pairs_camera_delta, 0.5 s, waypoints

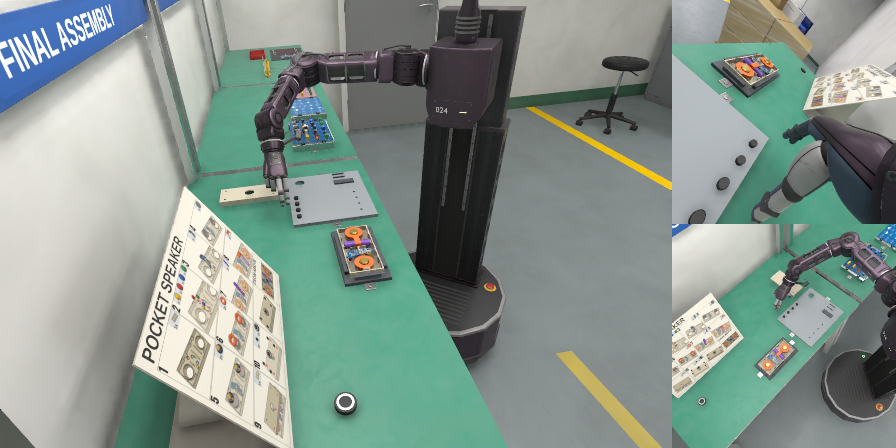R -146 -86 1139, 5 83 56, 17 55 -82, 81, tips 13 -11 103, 20 88 105, 5 89 105, -8 33 55, -18 33 50. Base. Camera 624, -5 -83 -56

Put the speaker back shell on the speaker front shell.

position x=-118 y=-40 z=+105 rotation rx=-0.1 ry=+0.0 rz=-0.1 grip=-1 thumb thumb_x=+0 thumb_y=+0 thumb_z=+0 index index_x=+0 index_y=+1 index_z=-1 middle middle_x=+0 middle_y=+0 middle_z=+0 ring ring_x=+0 ring_y=+0 ring_z=+0 little little_x=+0 little_y=+0 little_z=-1 | base forward=+0 left=+0 turn_left=+0.0
